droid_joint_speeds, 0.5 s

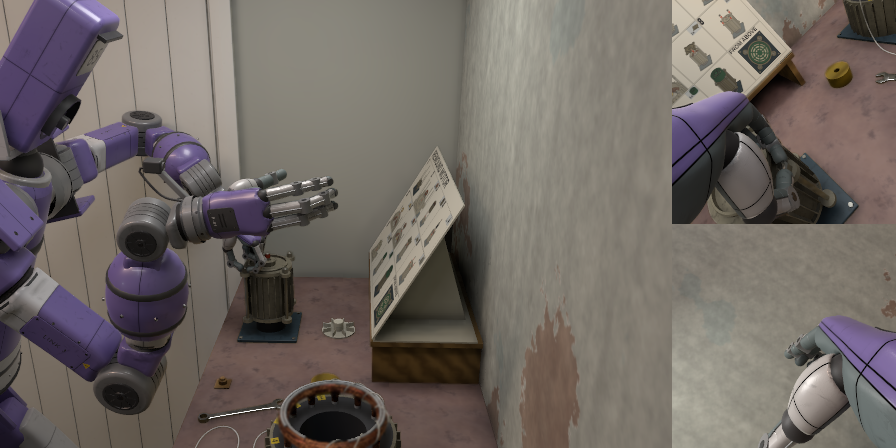R joints 60 -3 15 136 8 -70 79, 545 -237 489, 83 53 18, 52 -85 10, 96, tips 15 -12 123, 21 106 124, 4 106 125, -13 107 122. L joints 126 73 -112 134 58 -51 48, 433 191 158, 1 -1 -100, -91 41 -1, 1, tips 17 -34 107, 19 -56 109, 6 -44 64, -10 -41 57. Torso joints 447. Base. Camera 525 -1099 747, 7 93 -35, 100 -8 0

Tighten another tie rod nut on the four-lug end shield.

[0.00, 0.00, 0.00, 0.00, 0.00, 0.00, 0.00, 0.00, 0.000, 0.000, 0.000, 0.000, 0.000, 0.000, 0.000, 0.000, 0.000, 0.000, 0.000, 0.000, 0.03, 0.03, -0.01, -0.17, 0.56, 0.25, -0.94, 1.00, 0.000, 0.000, 0.000, 0.000, 0.000, 0.000, 0.000, -0.002, -0.001, 0.000, -0.004, -0.003, 0.000, 0.000, 0.000, 0.000]
